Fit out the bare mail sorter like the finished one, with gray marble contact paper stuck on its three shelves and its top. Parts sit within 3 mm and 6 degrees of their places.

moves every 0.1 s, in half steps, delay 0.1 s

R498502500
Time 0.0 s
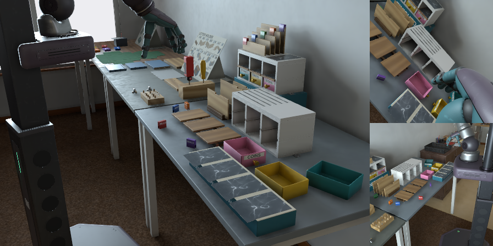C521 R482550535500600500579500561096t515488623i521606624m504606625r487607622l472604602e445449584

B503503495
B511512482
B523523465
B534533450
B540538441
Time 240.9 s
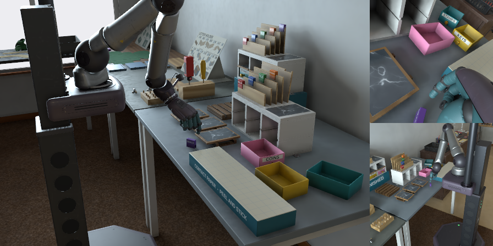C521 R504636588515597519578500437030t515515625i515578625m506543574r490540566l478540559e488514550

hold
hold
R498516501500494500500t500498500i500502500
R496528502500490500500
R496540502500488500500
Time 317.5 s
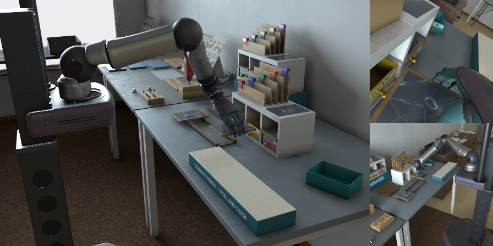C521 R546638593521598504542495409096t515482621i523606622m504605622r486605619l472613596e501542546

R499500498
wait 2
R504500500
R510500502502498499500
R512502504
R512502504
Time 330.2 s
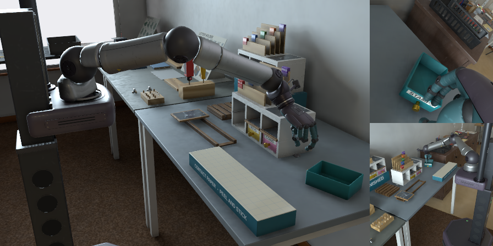C521 R597629531507600498566494425025t515527625i524567626m506567626r490540566l479539560e498546517

R557532470488488496500
R531528485490490498500
R514516496
hold
hold
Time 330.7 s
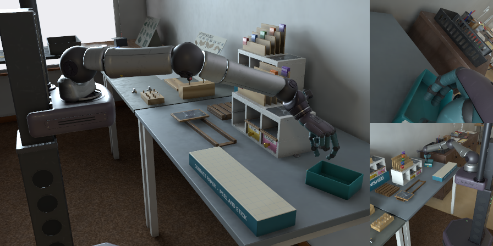C521 R608634523510599491572487432026t515527625i524567625m506567626r490540566l479539560e501557523

hold
hold
hold
R497500503
hold
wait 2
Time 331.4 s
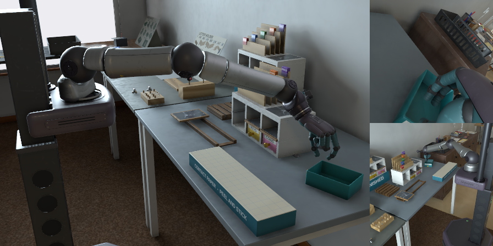C521 R609634524510599491572486432026t515527625i524567625m506567626r490540566l479539560e501557523

R490514506500504500500
R481528512500506500500
R480542515500506500500
R485546511
R493548505
R496546502
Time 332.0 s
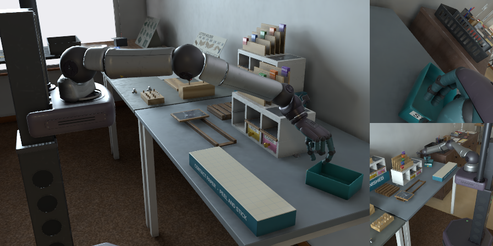C521 R606639526510599490570486430026t515527625i524567625m506567626r490540566l479539560e501559524

R497532499
hold
hold
hold
hold
hold
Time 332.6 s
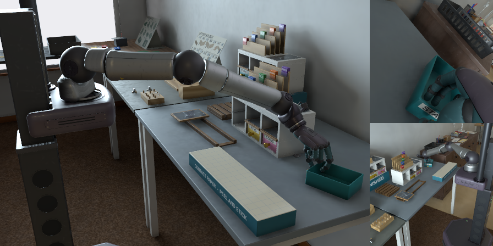C521 R606645526510599490570486430026t515527625i524567625m506567626r490540566l479539560e502563526

Rt500506500i500495500m500495500
hold
Rt500506500i500495500m500494500
Rt500505500i500495500m500494500
Rt500505500i500495500m500494500
Rt500505500i500495500m500494500
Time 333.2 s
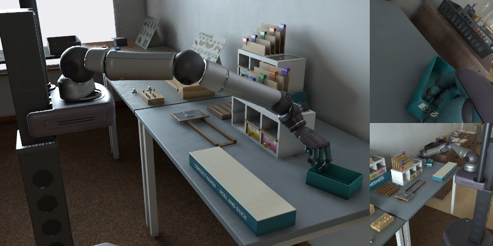C521 R606645526510599490570486430012t515534625i524561626m506560626r490540566l479539560e502563526

Rt500505500i500494500m500494500
Rt500505500i500494500m500494500
Rt500505500i500494500m500495500
Rt500504498i500498499m500497498
Rt501510496i499496498m500495497r500500498l500500498
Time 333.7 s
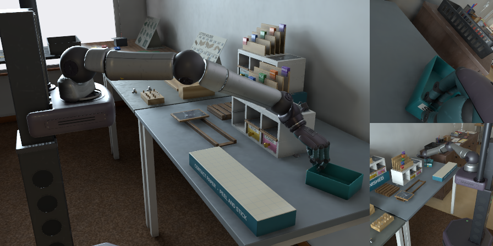C521 R606645526510599490570486430001t515538625i524554626m506554627r490540566l479539560e502563526

Rt502516493i498494496m499493495r500500497l501500497
R498488501t502517494
R498468501i498493497m499492496r500500497l501501497
R494448502r500500497
R484436504499498498500l500500498
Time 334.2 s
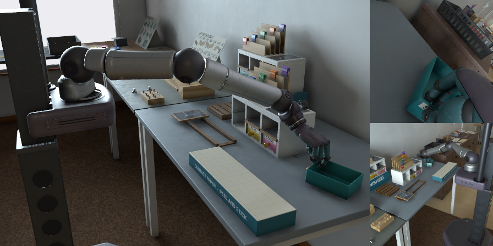C521 R606642526510599490570486430000t515540624i524555625m506554626r490540563l479540556e502561525

R462438512495494498500m499491495r500500497l500500498
R433448521491490495500e474406454
R408464530489488494500i498491497m499490495r500500497l500501498
R394476536486484493500
R391484539487482495500
